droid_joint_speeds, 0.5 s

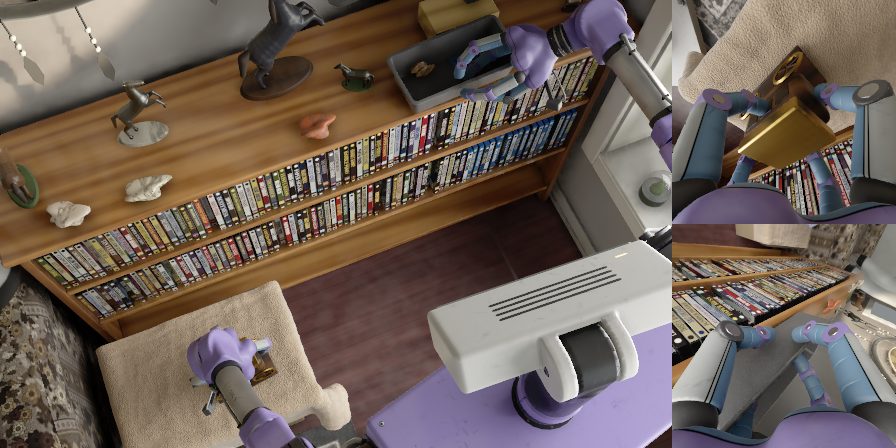R joints 9 48 76 127 -89 -28, 602 -441 897, 39 72 -58, 62 25 74, 39, tips 0 -29 179, 29 0 179, 0 30 179, -30 0 179. L joints 14 1 44 25 -59 -87, 515 248 459, 13 -10 -99, 12 99 -9, 110, tips 0 66 178, 40 0 173, 1 -64 179, -42 0 174. Camera -8 250 2257, 35 -20 -92, -57 -82 -4

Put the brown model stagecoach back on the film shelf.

[-0.03, 0.06, 0.05, 0.05, 0.01, 0.02, 0.80, 0.000, 0.000, 0.000, 0.000, 0.000, 0.000, 0.000, 0.000, 0.000, 0.002, 0.000, 0.000, -0.09, 0.00, 0.22, 0.03, -0.15, 0.08, 0.51, 0.000, 0.000, 0.000, 0.000, 0.000, 0.000, 0.000, 0.000, 0.000, 0.000, 0.000, 0.000]
